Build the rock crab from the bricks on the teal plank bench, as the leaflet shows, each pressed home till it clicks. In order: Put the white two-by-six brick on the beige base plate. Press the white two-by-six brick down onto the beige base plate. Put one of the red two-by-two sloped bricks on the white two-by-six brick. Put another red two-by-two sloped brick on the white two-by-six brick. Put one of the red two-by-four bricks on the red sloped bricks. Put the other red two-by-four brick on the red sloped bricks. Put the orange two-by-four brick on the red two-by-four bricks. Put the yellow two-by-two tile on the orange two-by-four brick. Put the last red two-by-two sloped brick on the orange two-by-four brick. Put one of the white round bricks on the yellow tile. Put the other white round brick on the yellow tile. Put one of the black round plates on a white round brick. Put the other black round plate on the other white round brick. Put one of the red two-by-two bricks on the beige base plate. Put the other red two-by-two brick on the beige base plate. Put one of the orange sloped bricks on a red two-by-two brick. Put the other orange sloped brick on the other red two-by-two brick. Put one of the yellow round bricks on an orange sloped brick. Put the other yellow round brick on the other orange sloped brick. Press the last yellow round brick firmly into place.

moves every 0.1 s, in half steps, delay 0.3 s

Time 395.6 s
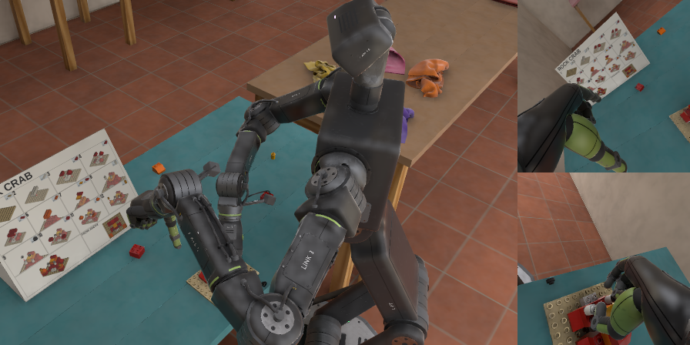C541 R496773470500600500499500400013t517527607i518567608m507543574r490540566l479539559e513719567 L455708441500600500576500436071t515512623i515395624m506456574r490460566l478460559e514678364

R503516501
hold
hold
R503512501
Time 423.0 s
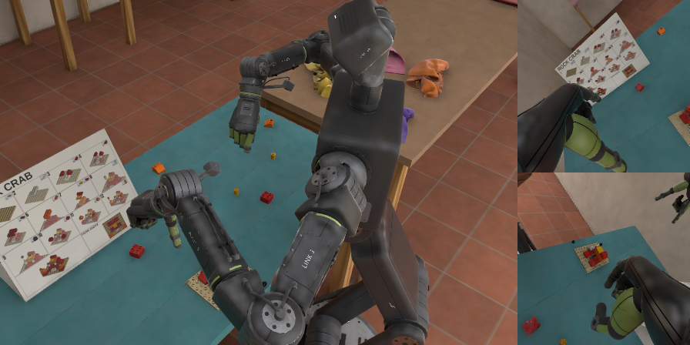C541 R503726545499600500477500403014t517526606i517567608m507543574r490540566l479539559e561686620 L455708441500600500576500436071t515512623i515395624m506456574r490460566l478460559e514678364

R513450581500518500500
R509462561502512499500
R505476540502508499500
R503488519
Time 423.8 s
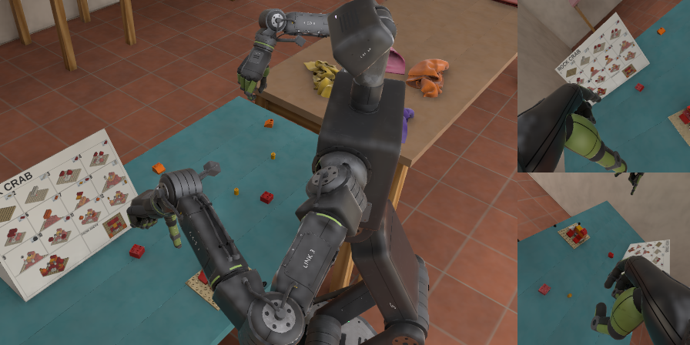C541 R507708577500600500451500413014t517526606i517567608m507543574r490540566l479539559e586673621 L455708442500600500576500436071t515512623i515395624m506456574r490460566l478460559e514678364

hold
hold
R501498497
hold
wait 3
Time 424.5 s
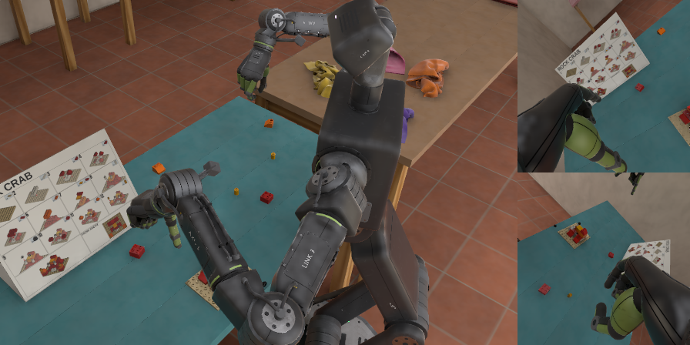C541 R507708577500600500451500413014t517526606i517567608m507543574r490540566l479539559e586673621 L455708442500600500576500436071t515512623i515395624m506456574r490460566l478460559e514678364

L505504502497506499500
L514514506495516498500
L524526512491526496500
L534536518488538495500
L541546522487550493500e481528512
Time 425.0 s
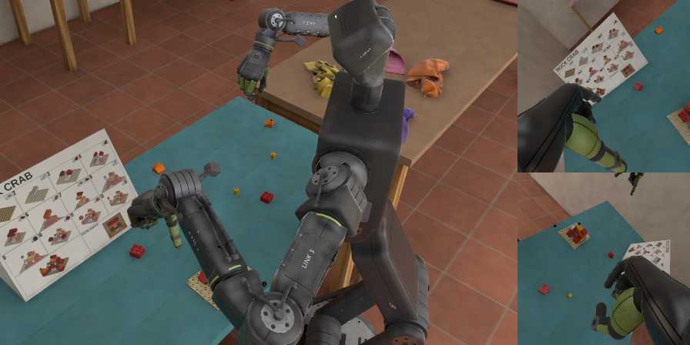C541 R507707577500600500451500413014t517526606i517567608m507543574r490540566l479539559e586673621 L455709442501600498574498433071t515512623i515395624m506456574r490460566l478460559e513678364

L550552523488560490500e481540515
L558552524491566491500e483544515
L562550524495572494500e486544516
L565548525499574494500e485544519
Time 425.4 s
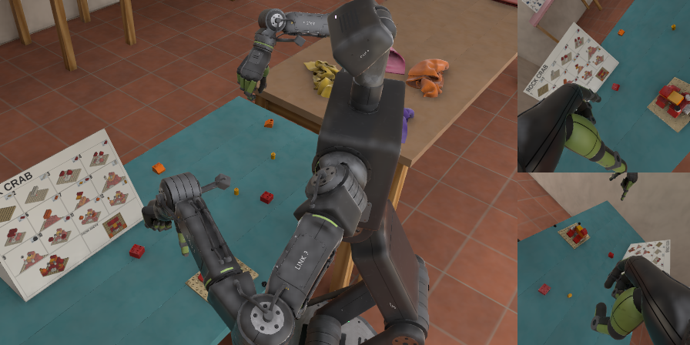C541 R507708577500600500451500413014t517526606i517567608m507543574r490540566l479539559e586673621 L463718446503599489549489414071t515512623i515395624m506456574r490460566l478460559e510682366

L565544525505574493500e490546519
L564538523511570494500e494546519
L558532520513562495500e499542516
L552524518514554497500e499538516
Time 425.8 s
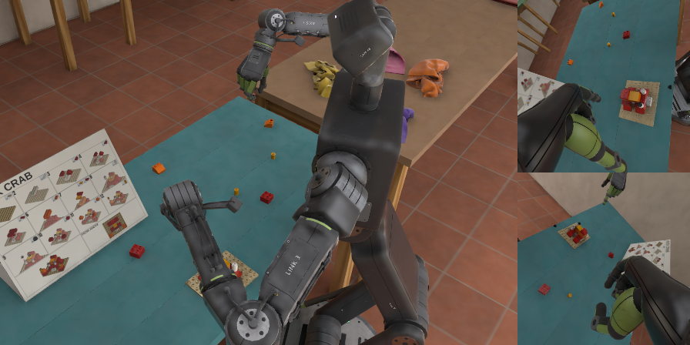C541 R507708577500600500451500413014t517526606i517567608m507543574r490540566l479539559e586673621 L476729451501599485496485401071t515512623i515395624m506456574r490460566l478460559e507691370

L541516515514544497500e500530513
L532512510512532498500e503524510
L521506505508520498500
L510502502
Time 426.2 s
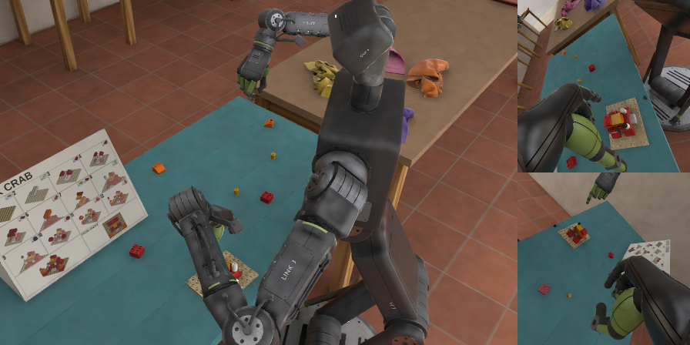C541 R507708577500600500451500413014t517526606i517567608m507543574r490540566l479539559e586673621 L488736456499600495453495412071t515512623i515395624m506456574r490460566l478460559e506700374

L504500498502502499500
L502498499
hold
hold
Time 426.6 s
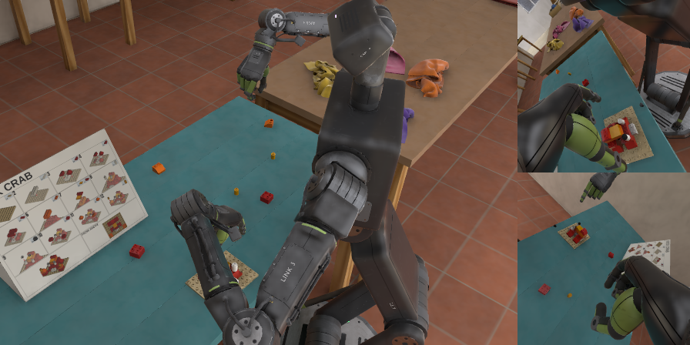C541 R507708577500600500451500413014t517526606i517567608m507543574r490540566l479539559e586673621 L492737458500600500442500419071t515512623i515395624m506456574r490460566l478460559e507704375

L511510503t500490501i500515501
L522524509499500498500t500489501i500517498
L537544515496500497500t500487501i500515496
L549562522495500496500t500490496i501514483
L559580528496498493500t500488489i501512485
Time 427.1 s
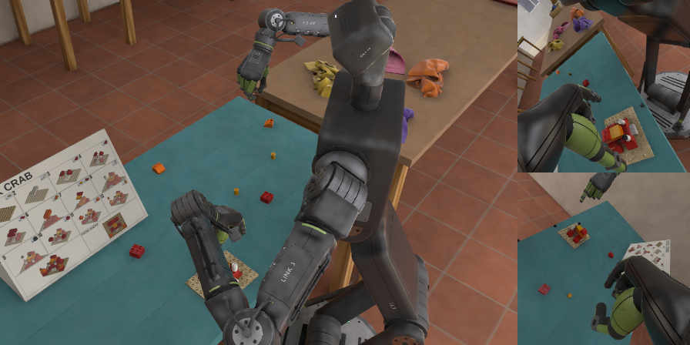C541 R507708577500600500451500413014t517526606i517567608m507543574r490540566l479539559e586673621 L492738458500600500442500419068t515510624i515398625m506456574r490460566l478460559e507704375

L568592530495498491500t500487483i501510489
L568598530494500492500t500490486i501509497
L559600528495500494500t501488492i501505500
L541596519496500493500i500502500
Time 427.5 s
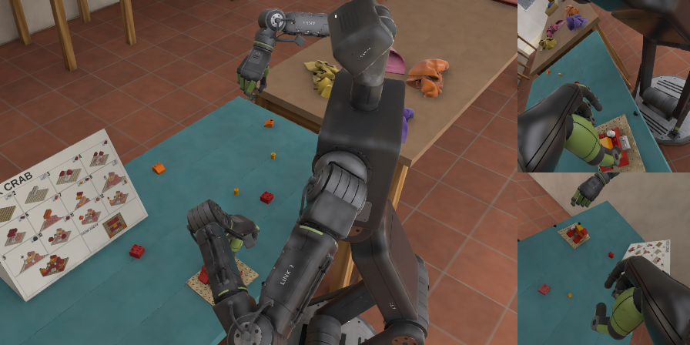C541 R507708577500600500451500413014t517526606i517567608m507543574r490540566l479539559e586673621 L504754464505600496442500418036t516491618i516423609m506456574r490460566l478460559e511714379

L525586509497500495500t500497499i500504499m500500499
L511564503i500502500m500500501
L504542498t500499500m500500501
L501520497t501497500m500500501
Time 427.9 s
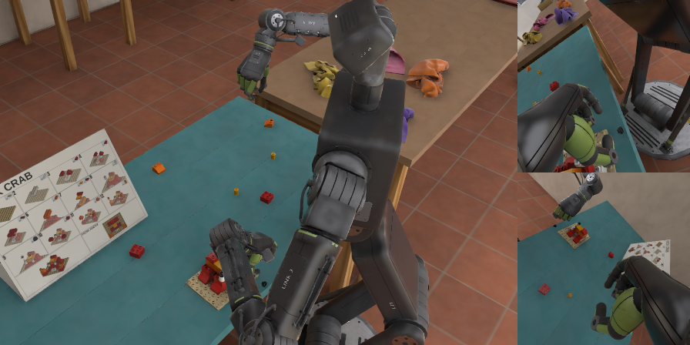C541 R507708577500600500451500413014t517526606i517567608m507543574r490540566l479539559e586673621 L515774468511599492442500418021t517479607i517429608m506456574r490460566l478460559e515723383

Lt501497499i501503499m500500499
L500498500t500498500i500499500m500500499
Lt500499500i500499500
hold
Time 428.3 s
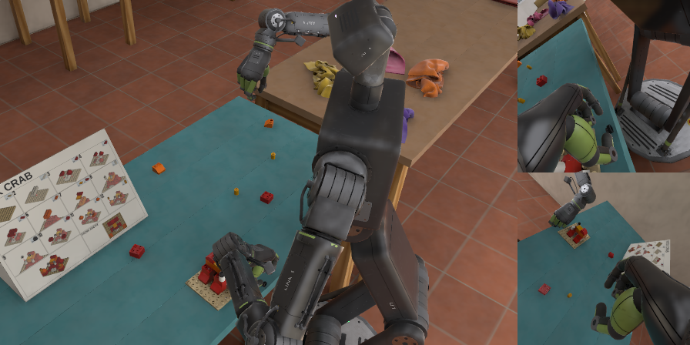C541 R507708577500600500451500413014t517526606i517567608m507543574r490540566l479539559e586673621 L517784469512599492442500419018t517477607i517431608m506456575r490460566l478460559e518726385

hold
L499508498
L498518496
L499526498
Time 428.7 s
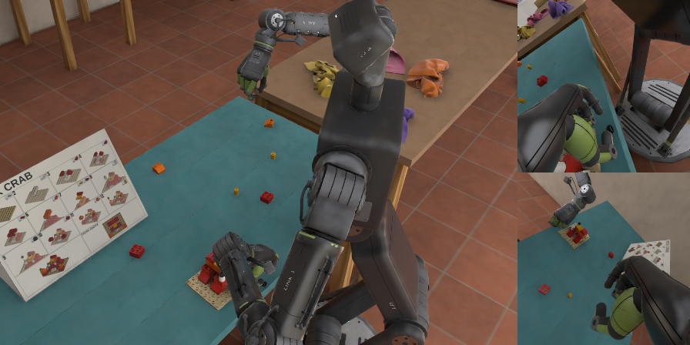C541 R507708577500600500451500413014t517526606i517567608m507543574r490540566l479539559e586673621 L517784469511599492442500419016t517475606i517431608m506456574r490460566l478460559e518726385

L499528498
L501524497
L502518499
hold
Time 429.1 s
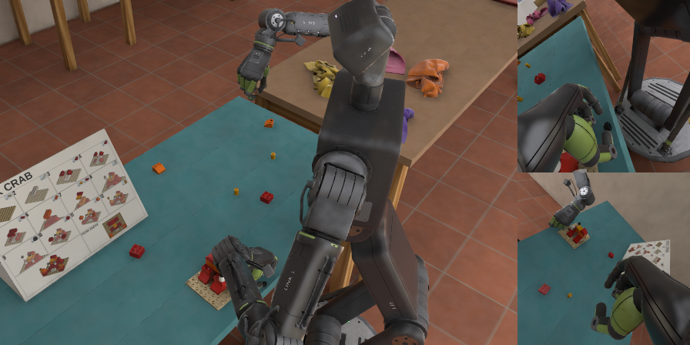C541 R507708577500600500451500413014t517526606i517567608m507543574r490540566l479539559e586673621 L516789469511599492442500418016t517475606i517431608m506456574r490460566l478460559e518728387

hold
L499498498
hold
hold
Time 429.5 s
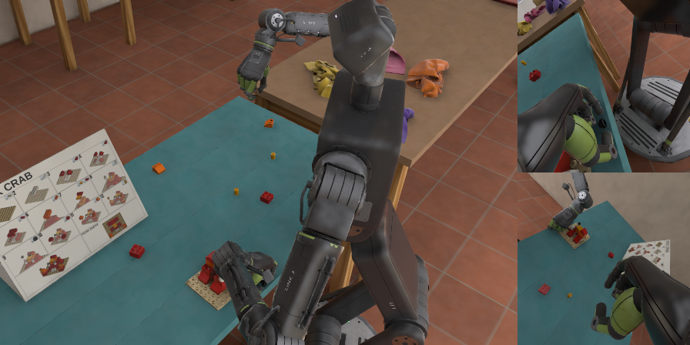C541 R507708577500600500451500413014t517526606i517567608m507543574r490540566l479539559e586673621 L516792469511599492442500419016t517475606i517431608m506456574r490460566l478460559e519729387

hold
L501500497t500495500i500505500
hold
L500500500i500505500
L500500500i501505500m500500501
Li501505500
Lt500503500i500505500
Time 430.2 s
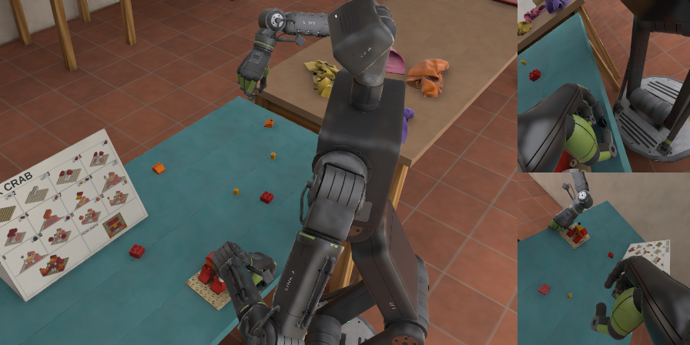C541 R507708577500600500451500413014t517526606i517567608m507543574r490540566l479539559e586673621 L516792469511599492442500418011t517472606i517434608m506457574r490460566l478460559e519728387

Lt500504500i500505500
Li500505500
Li500505500
Li500505500
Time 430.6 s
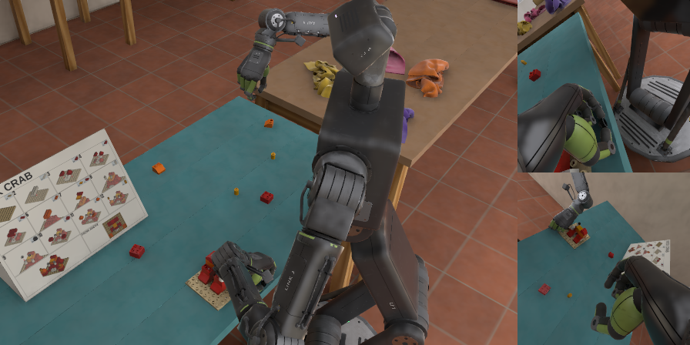C541 R507708577500600500451500413014t517526606i517567608m507543574r490540566l479539559e586673621 L516792469511599492442500419008t517471606i518440608m506457574r490460566l478460559e519729387

Li501505500
Lt500497499i500502498m500500499
Lt501494498i501503497m500500497r500500497l501500498
Lt501493498
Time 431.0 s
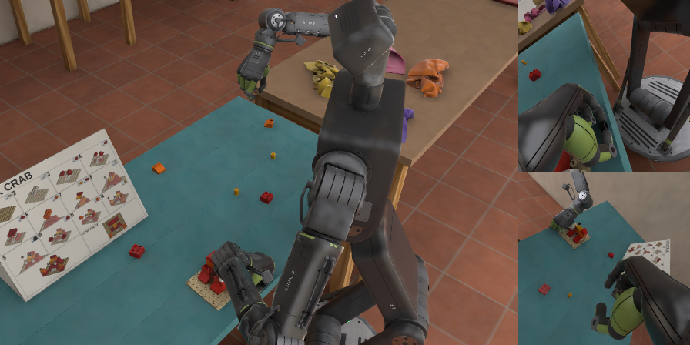C541 R507708577500600500451500413014t517526606i517567608m507543574r490540566l479539559e586673621 L516792469511599492442500419008t517474607i519445609m506457574r490460566l478460559e519729387

L500498500503498501500i501506497m500500497r500500497l501500497
L499492512505498506500m500500497r500500497
L497484529509500513500m500500497l500500498
L494474550519500528500m500500497r500500497l500500498
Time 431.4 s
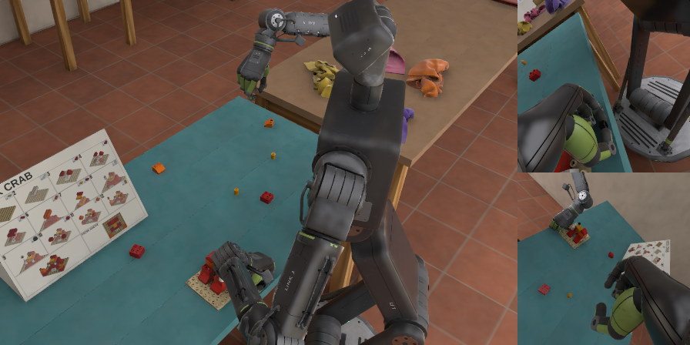C541 R507708577500600500451500413014t517526606i517567608m507543574r490540566l479539559e586673621 L516792469511599492442500419005t518470606i519445608m506457572r490460564l479460558e519729387

L493466569529500543500
L493462582539500554500t499498498m500500497r500499497l500499498
L491462588543498561500
L489470587543498561500m500500497r500499498l500499498e565536521
